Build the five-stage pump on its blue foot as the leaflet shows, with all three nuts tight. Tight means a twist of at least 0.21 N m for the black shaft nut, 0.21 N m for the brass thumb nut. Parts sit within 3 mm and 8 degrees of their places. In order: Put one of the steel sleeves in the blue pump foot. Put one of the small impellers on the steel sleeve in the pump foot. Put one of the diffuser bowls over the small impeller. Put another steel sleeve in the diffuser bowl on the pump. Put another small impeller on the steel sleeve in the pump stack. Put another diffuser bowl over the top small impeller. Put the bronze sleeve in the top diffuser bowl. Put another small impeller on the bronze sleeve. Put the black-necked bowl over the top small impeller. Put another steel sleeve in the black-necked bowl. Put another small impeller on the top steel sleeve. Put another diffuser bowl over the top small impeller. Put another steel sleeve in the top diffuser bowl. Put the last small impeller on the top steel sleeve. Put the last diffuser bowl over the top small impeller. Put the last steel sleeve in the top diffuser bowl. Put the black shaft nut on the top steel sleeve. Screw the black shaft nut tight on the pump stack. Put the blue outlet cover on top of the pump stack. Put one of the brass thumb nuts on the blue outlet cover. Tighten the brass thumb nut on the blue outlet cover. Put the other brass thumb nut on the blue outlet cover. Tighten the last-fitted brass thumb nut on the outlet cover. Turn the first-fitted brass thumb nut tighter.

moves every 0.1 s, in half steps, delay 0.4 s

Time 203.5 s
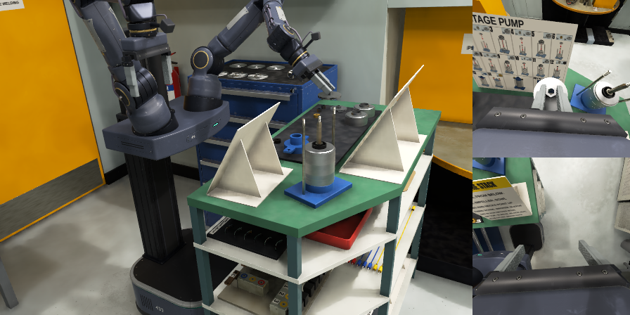C524 R445559498500600500446500416110e393496557 L568583552558568456440500420020e531522655

L462494397500518500500
L463502403e490536412
L467508417e486534420
L474510439e484528437
L483506461
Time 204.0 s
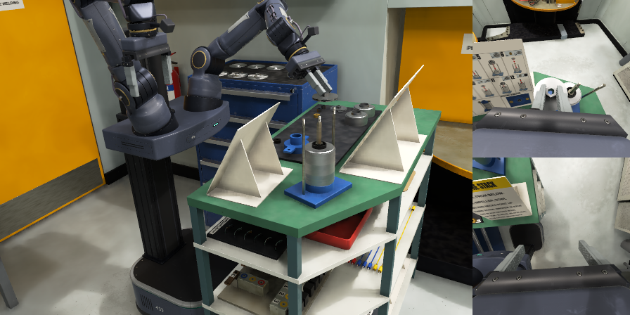C524 R445559498500600500446500416110e393496557 L559579527547569444423500436020e531528638

L490504480
L496500493
hold
hold
hold
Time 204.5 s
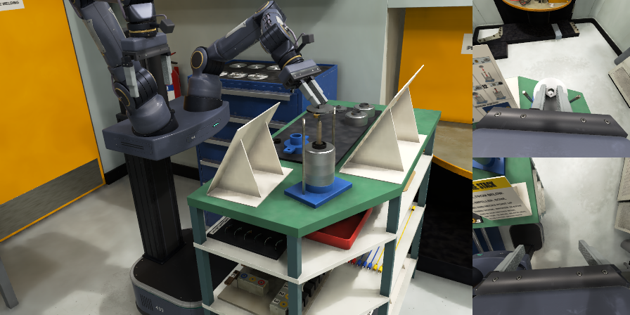C524 R445559498500600500446500416110e393496557 L553581511547568444423500436020e528534623

hold
hold
L500496507
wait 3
L499512503
L499526503
L500538504
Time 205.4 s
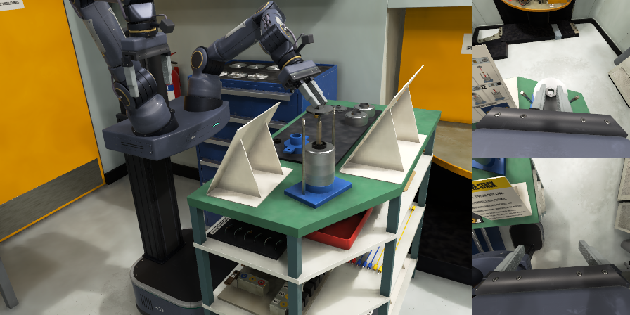C524 R445559498500600500446500416110e393496557 L553581512547568444423500436020e528534623

L500544504
L499556503
L498562504e511526491
L499566503e513532490
L499554503
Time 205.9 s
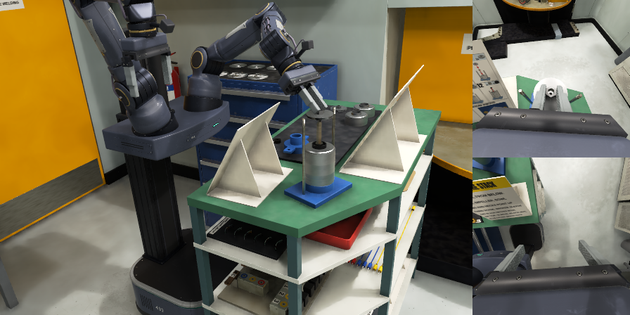C524 R445559498500600500446500416110e393496557 L553587512547568444423500436020e529536622

L500540504
L500526504499500498518
L499512503
hold
hold
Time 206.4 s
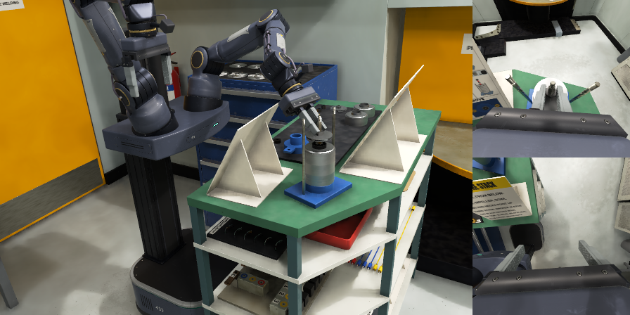C524 R445559498500600500446500416110e393496557 L553603512547568444423500436020e531542620

hold
L499498503
hold
hold
L491476515
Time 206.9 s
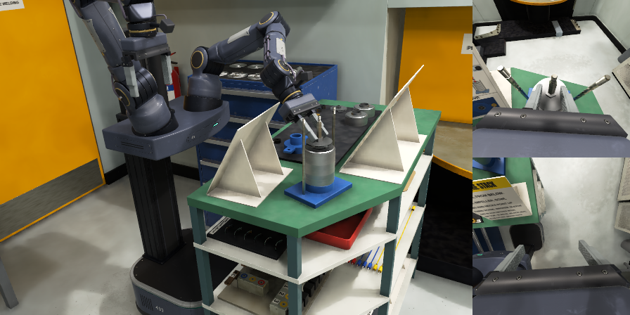C524 R445559498500600500446500416110e393496557 L553606512547568443423500436038e531543620

L479452527
L469426541
L465420550501500502524e493446546
L477424569502496503500e497446560
L497444586505492504500e500452573
L525476597506490506500e507464576
L544508602507488507500e512480573
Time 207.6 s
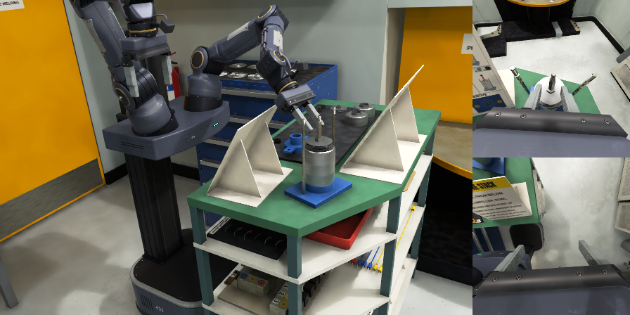C524 R445559498500600500446500416110e393496557 L549595517547568443423500436038e530533627

L555526600508486509500e514490569
L556530597508484509500e509494565
L557530599507484507500e508496563
L556530602507484507500
L555528600508486509500
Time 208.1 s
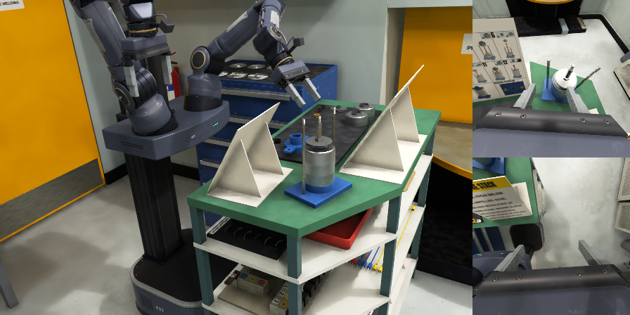C524 R445559498500600500446500416110e393496557 L554589542548573451429499429062e532525646

L554528596508486509500
L556530597507486507500e501502556
L554528596506486506500e500504554
L556528597503486501500e498502553
L558526598500484496500e492498552
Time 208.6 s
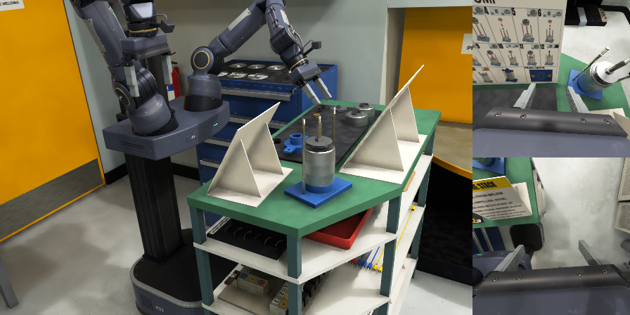C524 R445559498500600500446500416110e393496557 L567596565548579461439499421062e532523662

L556524595496486490500
L557524592496486490500
L556524595496486490500
L558524594495486491500e493508542
L556524595495486491500e496512543
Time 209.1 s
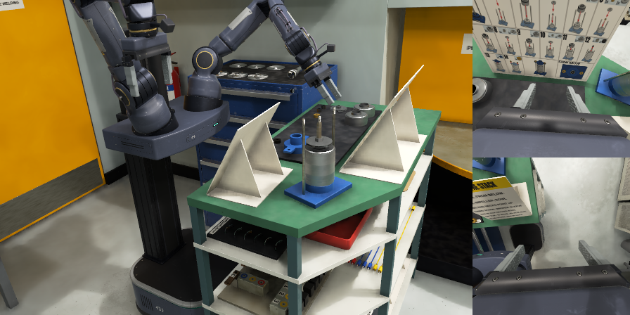C524 R445559498500600500446500416110e393496557 L584604592553579470450500413062e531523676

L556526595496486490500e499516540
L557526596495484489500
L556526595496486490500
L555530593497488492500
L554532587497490492500
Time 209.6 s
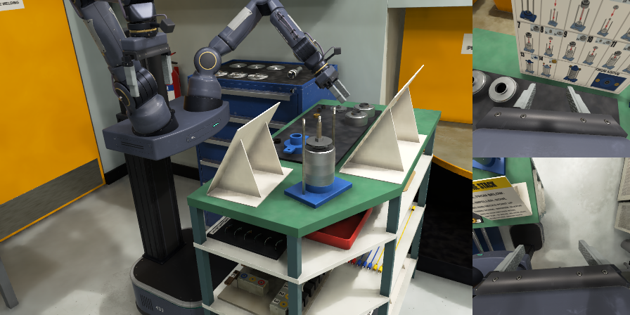C524 R445559498500600500446500416110e393496557 L599611616563573474462500408062e529524687

L541534571e509536534
L531528554e507530526
L519520535
L511512521
L503502508
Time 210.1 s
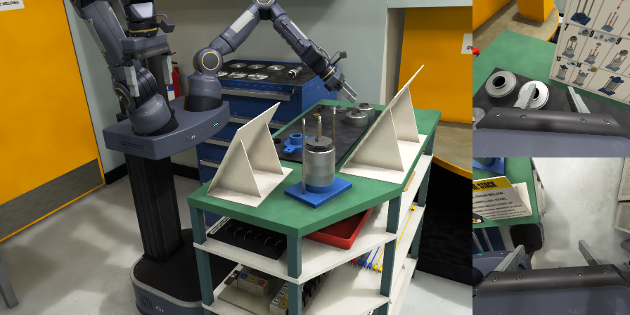C524 R445559498500600500446500416110e393496557 L613619638570569479471500404062e530531696

hold
hold
hold
hold
L496498498
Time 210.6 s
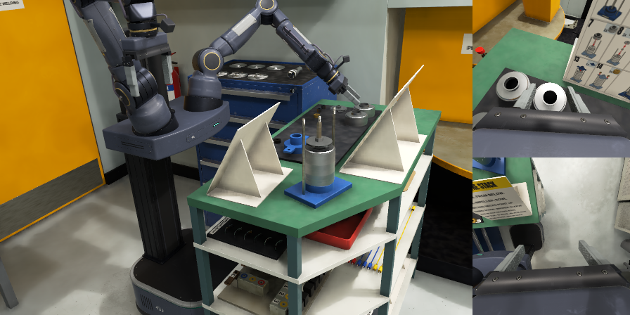C524 R445559498500600500446500416110e393496557 L616622644570568479471500404062e531534699

hold
L496498498
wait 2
L501522502
L502546503
L500556504
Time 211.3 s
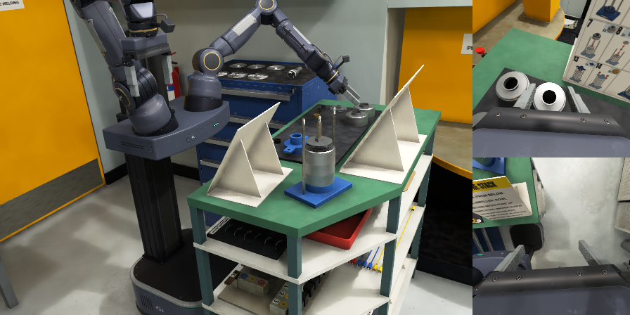C524 R445559498500600500446500416110e393496557 L616622643570568479471500404062e531534699

L499546503
L497526499
L498510501
hold
L498498501500500500460
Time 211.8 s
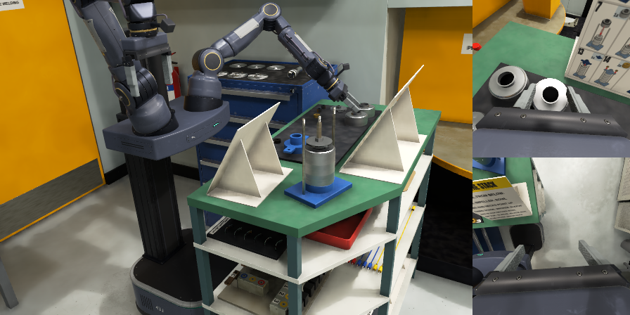C524 R445559498500600500446500416110e393496557 L617632643570569479471500404062e534543701

L497498499500500500460
L497498499500500500460
L497498499500500500460
L498498501499500498460
L498498501499500498490
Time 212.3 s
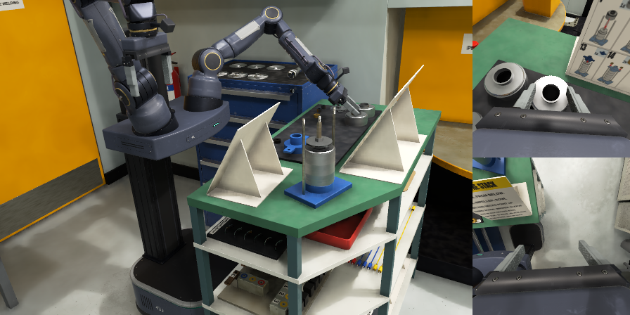C524 R445559498500600500446500416110e393496557 L617634643570568479471500404051e535544701

L498498501500500500490
L498498501500500500490
hold
hold
hold
